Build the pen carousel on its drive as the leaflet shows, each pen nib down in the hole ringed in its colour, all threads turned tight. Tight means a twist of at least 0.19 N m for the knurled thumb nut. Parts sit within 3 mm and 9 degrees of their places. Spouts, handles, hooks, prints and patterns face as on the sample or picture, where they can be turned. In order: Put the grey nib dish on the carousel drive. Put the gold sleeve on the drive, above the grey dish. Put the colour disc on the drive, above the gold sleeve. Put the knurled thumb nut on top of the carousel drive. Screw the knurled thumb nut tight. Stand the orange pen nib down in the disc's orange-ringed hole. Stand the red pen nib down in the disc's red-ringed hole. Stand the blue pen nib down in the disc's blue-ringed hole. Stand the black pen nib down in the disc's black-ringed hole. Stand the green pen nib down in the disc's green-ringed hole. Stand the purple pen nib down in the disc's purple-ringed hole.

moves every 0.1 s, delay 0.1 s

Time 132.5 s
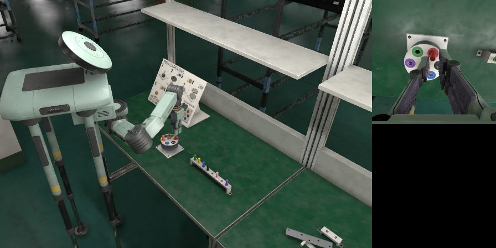C537 R486773594500600500570500429018e447724513

R526501465500503500500
R531504459500503500500
R533506457500503500500
R534507455500503500500
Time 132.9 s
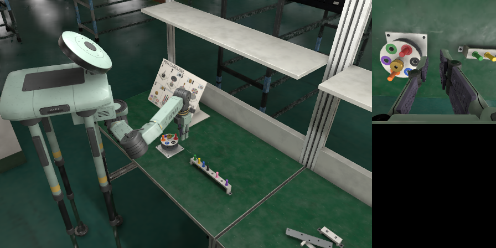C537 R496773580500600500568500426020e443729509

R534509455499503500500
R533509456499503499500
R532509457499503499500e497499499
R528509462499503499500e498490502
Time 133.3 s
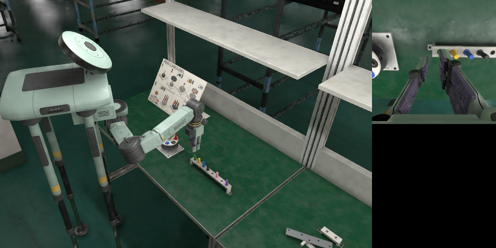C537 R511777560499600501564501423020e441734507

R522507471499502499500e501494502
R515505481499501499500
R508503491
hold
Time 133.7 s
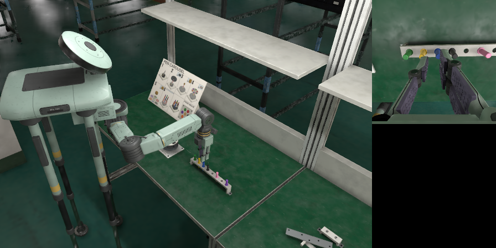C537 R521780547500600500562500421020e441732507

hold
R500500501500501500500
hold
R500500500500500500500
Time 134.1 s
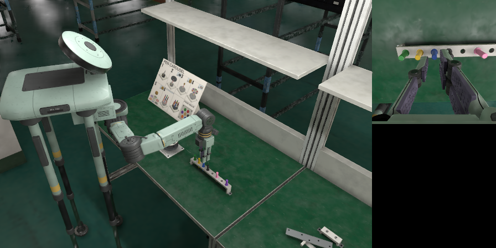C537 R521780546500600500561500421020e441732507

R500501500
R500505500
R500509500
R500513500
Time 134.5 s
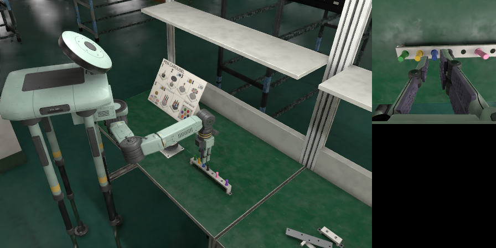C537 R521782547500600500561500421020e441733507

R500514500
R500513500
R500510500500500500487
R500507500
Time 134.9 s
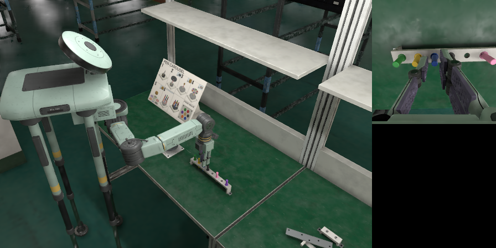C537 R521787547500600500561500421020e441735506

hold
hold
R500500500
hold
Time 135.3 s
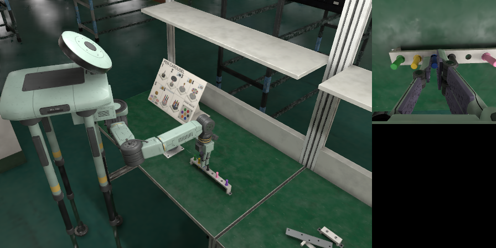C537 R521788547500600500561500421009e441736506

R500500500500500500497
hold
hold
R500488500
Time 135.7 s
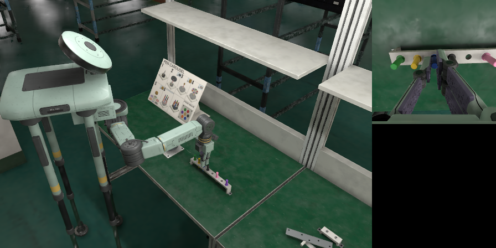C537 R521789547500600500561500421008e441736506

R500476500
R499467500
R498463502
R493464505
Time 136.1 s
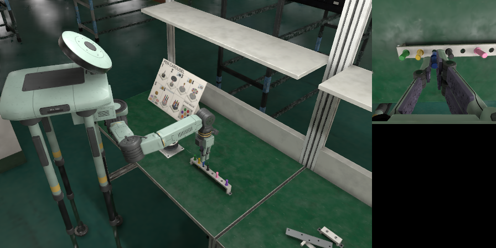C537 R521777547500600500561500421008e441732507

R487469510500501500500
R478478518
R469486525
R462494530500501501500
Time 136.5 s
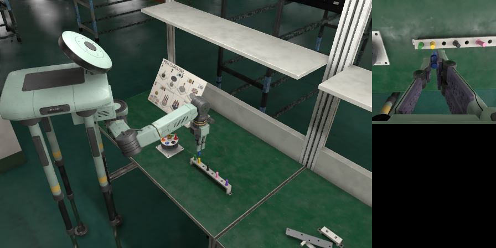C537 R514766553500600500561500420008e438725508

R460499532
R460502532501501500500
R460505532501501500500
R459506532
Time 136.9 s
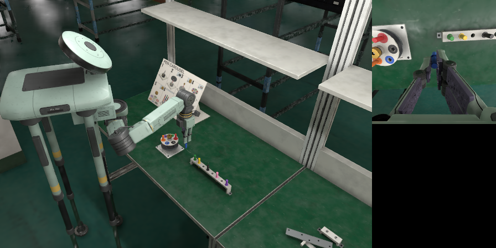C537 R497765566501600500559499420008e431722507

R460507532501501501500
R461508531
R464508529501501501500
R472506522500501501500
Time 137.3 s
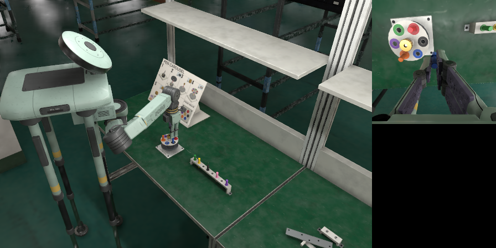C537 R478768581501600500558499419008e426719507

R482505515501501501500e503502500
R491504508501501501500e506507498
hold
R500500500
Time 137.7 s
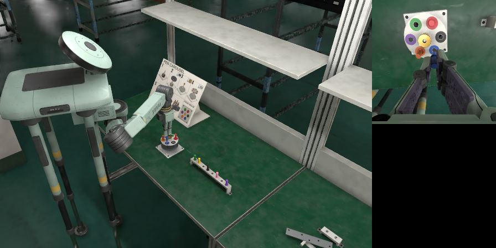C537 R473770585500600500557500418008e427719508

hold
R501501500
R501507500
R502514500
R501519500
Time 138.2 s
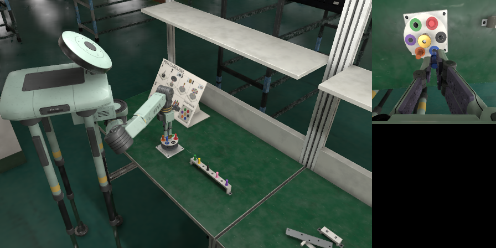C537 R473771585500600500557500418008e428720507

R500521500
R500519500
R500515500
R500508500
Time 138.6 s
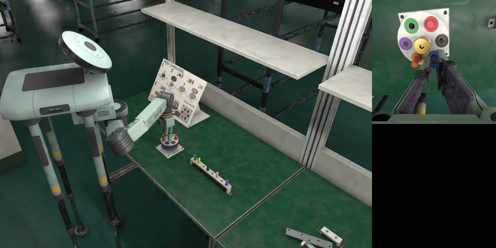C537 R473780585500600500557500418008e429723506

hold
hold
R500501500500500500509
hold
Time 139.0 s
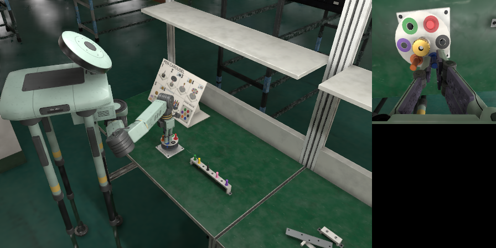C537 R473781585500600500557500418008e429723506

R500500500
R500499500
hold
hold
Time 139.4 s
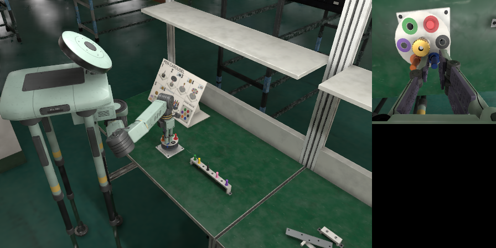C537 R473781585500600500557500418017e429723506

R500489500
R500479500
R502479498500499500500
R506485495500498500503
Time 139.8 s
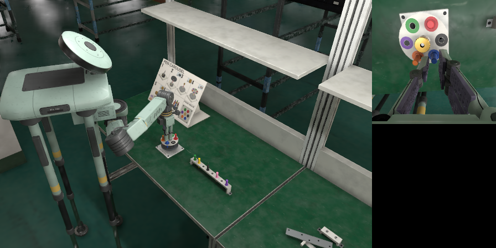C537 R473776585500600500557500418017e428722507

R515492488500495500500
R523497481500492500500
R532501473500491500500
R538503468500491500500
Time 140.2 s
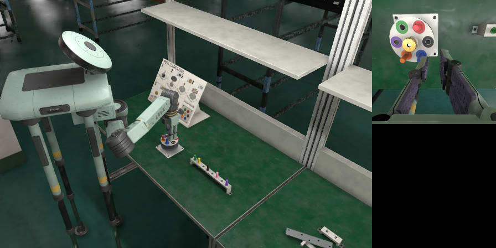C537 R481773578500600500565500424020e429724506

R539505467500491500500
R540506466499491500500
R541506466499490499500
R541507466499490499500e509500503
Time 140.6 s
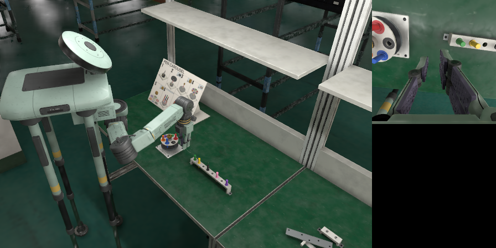C537 R498775564499600501574501433020e432731504

R541508466499491499500e508493505
R541507465499491499500e512498505
R538506468500490499500
R536507470499490499500
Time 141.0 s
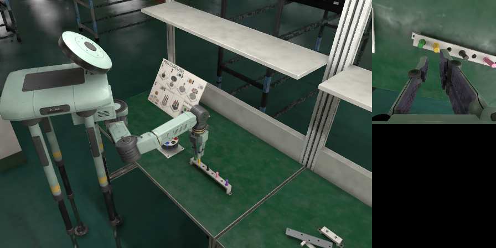C537 R516778549499600501583501444020e437732506

R528506477499492499500
R519504485499494499500
R509502493
R503501498500499499500
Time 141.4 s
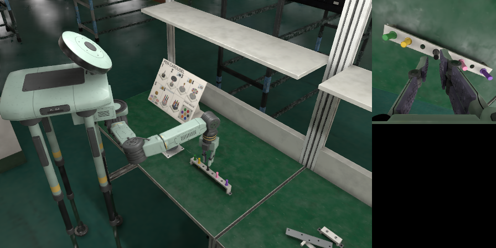C537 R526780540499600500589501454020e444734508

hold
hold
R500505501
R499510501
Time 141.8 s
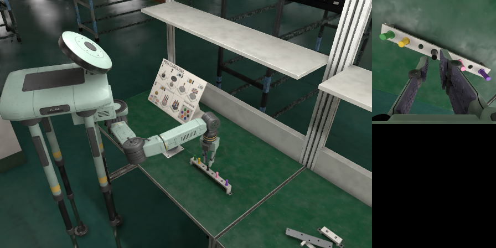C537 R527780540500600500589500454020e444735508

R499513500
R500514500
R501512500
R500510500500500500487
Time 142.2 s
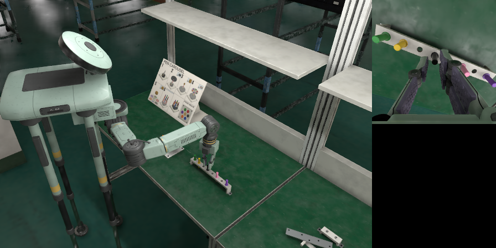C537 R527786540500600500589500454020e443737507

R500506500
R500503500
R500501500
hold
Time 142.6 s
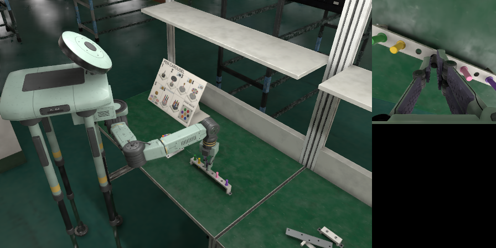C537 R527788540500600500589500454009e444739507

hold
R500500500500500500497
hold
hold
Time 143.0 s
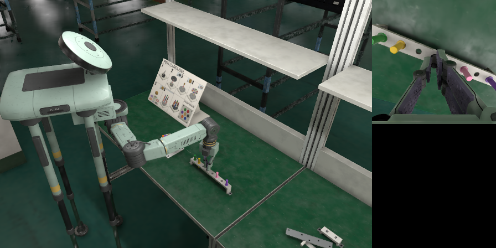C537 R527788540500600500589500454008e443739507

R500489500
R500478500
R500470500
R499468502500499500500
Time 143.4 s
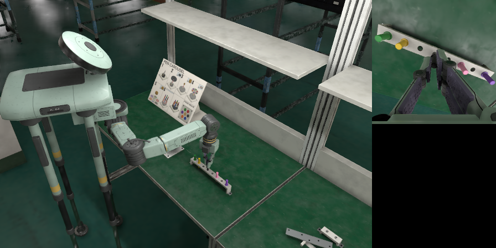C537 R526782540500600500589500454008e443736507

R494467506500497500500
R487469513500494500500
R478474522500491500500
R471480530500489500500
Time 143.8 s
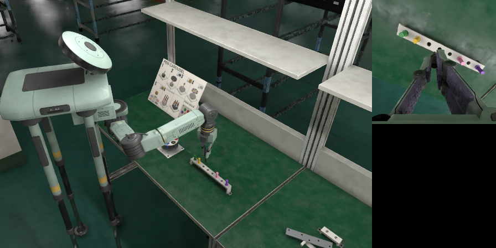C537 R522768544500600500592500460008e443730509

R466489535500488501500
R463495538500488501500
R463501538500489500500
R463504538501488500500
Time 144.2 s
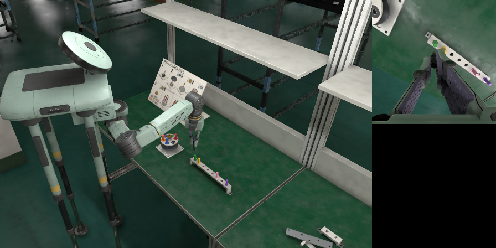C537 R507764560501600499597499477008e438726508

R462507538501488501500
R462508539500488501500
R464508538500488501500
R467508534501489501500
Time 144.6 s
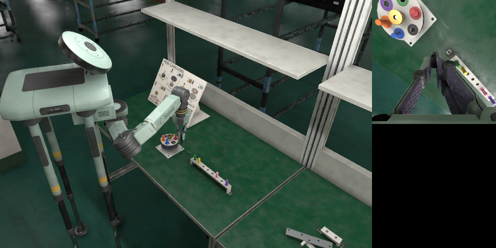C537 R491766576501600499600499495008e436726507

R475508525501491501500
R484507517501492501500
R492504510501495501500
hold
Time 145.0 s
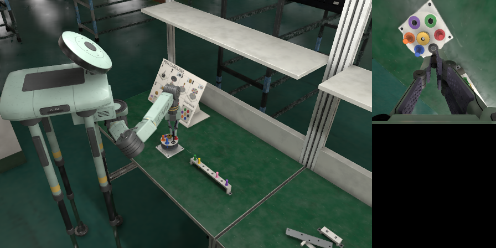C537 R481769586501600499600499508008e439726508

hold
hold
R500507501
R501515502
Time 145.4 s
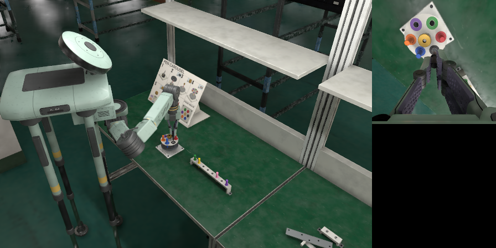C537 R481770586500600500600500509008e439727508

R501520501
R500522500
R500519500
R500515500
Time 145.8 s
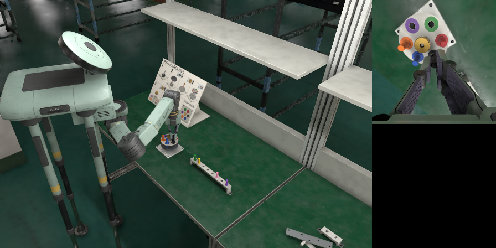C537 R481778587500600500600500509008e440730508

R500507500
R500502500
hold
hold
R500501500500500500509
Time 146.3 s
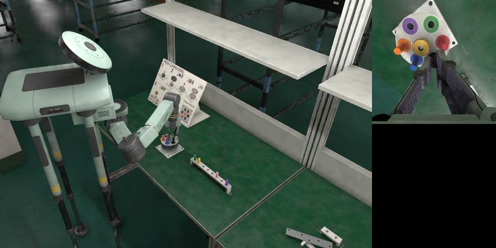C537 R481781587500600500600500509008e440732507

R500500500
hold
hold
hold
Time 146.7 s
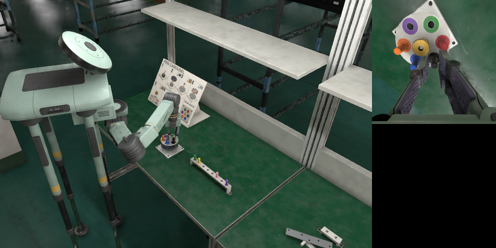C537 R481781587500600500600500509017e440732507

hold
R500490500
R500480500
R502480499500499500500
R505486496500498500503
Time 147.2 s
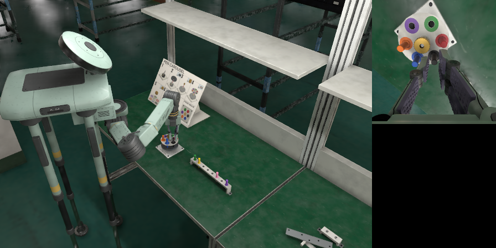C537 R481777587500600500600500509017e440730508

R512492489500495500500
R519497482500491500500e497505497
R526503475500489500500e490497497
R531506470500489500500e491499497
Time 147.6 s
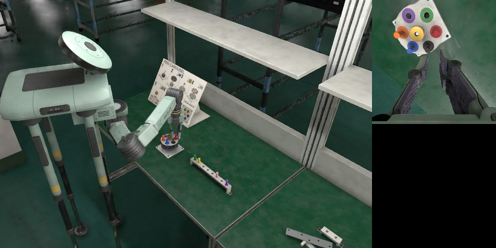C537 R486773582500600500599500516020e440730507

R532507469500489500500e499509497
R533510468500489500500e502512497
R532511470499489499500e499501499
R529510472499489499500e500497501
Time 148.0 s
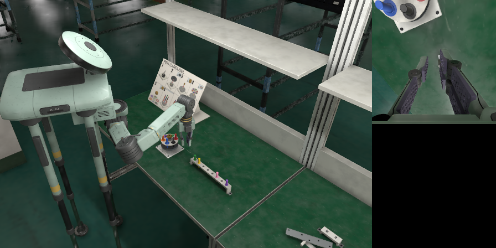C537 R500776569499600501595501533020e438733506

R521508479499491499500e501501500
R515507486500493499500
R508504493500496499500
hold
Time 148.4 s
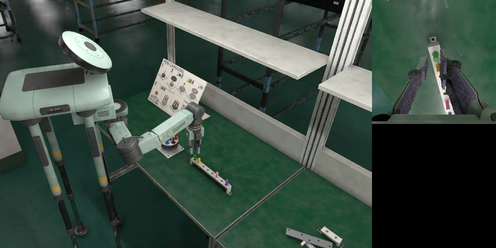C537 R510780559500600500589500545020e439733506

hold
hold
R500505501
R500510501
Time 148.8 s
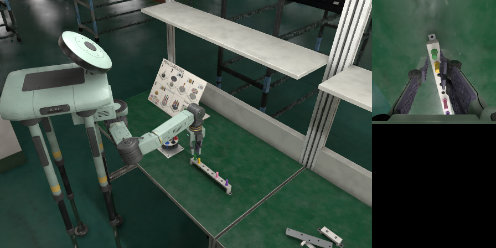C537 R511780559500600500589500546020e439734506

R500513500
R500514500
R499512500
R500510500500500500487
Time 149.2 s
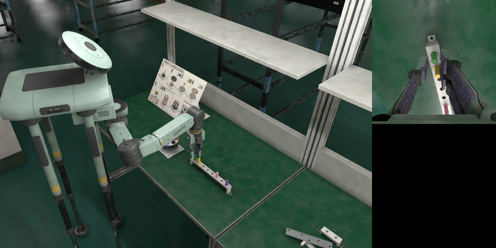C537 R511785559500600500589500546020e439736505

R500506500
R500503500
hold
hold
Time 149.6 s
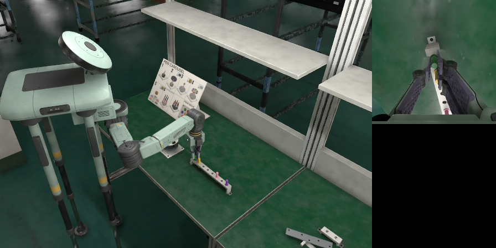C537 R511788559500600500589500546009e439738505

R500491500
R500480500500500500497
R500472500
R499470502
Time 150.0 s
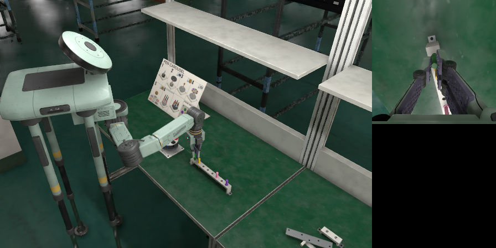C537 R511784559500600500589500546008e439736505

R495469507500501500500
R489470514500503500500
R481472525500504500500
R475475534500505501500
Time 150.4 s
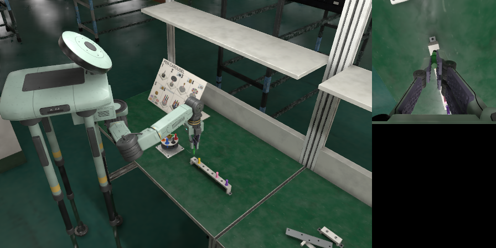C537 R508771562501600500590499545008e438729507

R470478540500506501500
R468482543500506500500
R468487542500506500500e512492509
R468491542501506501500e515494510
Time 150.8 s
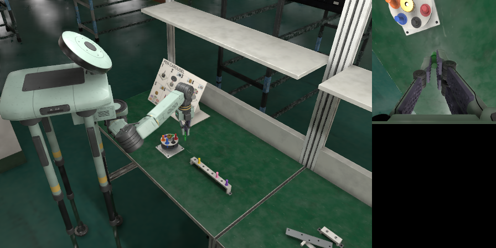C537 R496761579501600500593499537008e439719511

R469498541501505501500e519498510
R472504538501505501500e522501511
R479510529501505501500e517501509
R486513519501504501500
